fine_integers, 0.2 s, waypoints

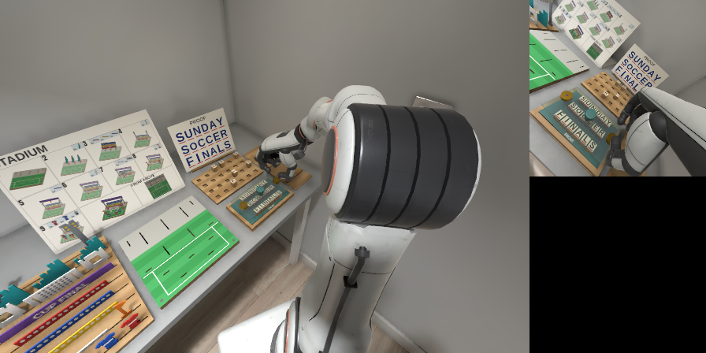R 537 -130 80, 0 1 -100, 83 56 0, 15, tips 24 41 154, 25 92 156, 9 62 105, -14 57 94, -30 56 84. Camera 17 124 637, 66 -27 -70, -38 -92 0
53735,-13046,7954,-14761,-27650,-46,1453,2379,4124,15425,2474,9211,15617,868,6204,10527,-1388,5725,9382,-2988,5575,8418

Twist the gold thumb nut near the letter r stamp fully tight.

54358,-14392,7270,-13289,-28374,-39,1417,2330,4138,15436,2475,9163,15585,864,6223,10560,-1396,5731,9404,-3023,5587,8391
